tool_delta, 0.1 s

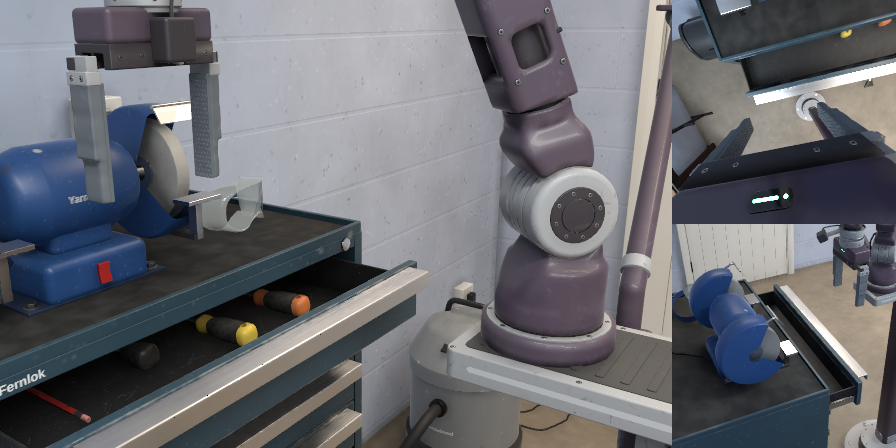R -162 131 627, 0 100 0, 59 0 81, 110. Camera 435, 0 27 96, 100 1 0

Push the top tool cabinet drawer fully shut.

hold
